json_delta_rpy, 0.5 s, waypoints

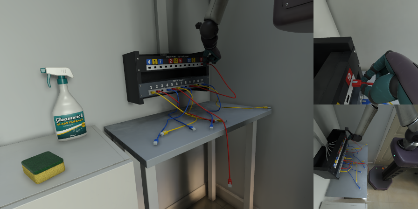R 605 -175 1049, 69 -10 -71, -14 -99 0, 0, tips 11 42 122, 16 57 126, 7 45 63, -10 42 57, -22 41 51. Base. Camera -43 588 1031, 82 -53 -20, -55 -83 -8

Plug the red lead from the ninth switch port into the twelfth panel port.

{"arm": {"position": {"x": -5.5, "y": -1.1, "z": -2.0}, "rotation": {"roll": -0.2, "pitch": -0.3, "yaw": 1.1}, "grip": 0.10, "thumb": {"thumb_x": 4.4, "thumb_y": -13.5, "thumb_z": 1.9}, "index": {"index_x": -1.1, "index_y": 7.6, "index_z": -1.4}, "middle": {"middle_x": -1.0, "middle_y": -0.8, "middle_z": 9.7}, "ring": {"ring_x": 0.1, "ring_y": -1.2, "ring_z": 5.6}, "little": {"little_x": 0.5, "little_y": -2.1, "little_z": 5.8}}, "base": {"forward": 1.1, "left": 0.1, "turn_left": 0.1}}
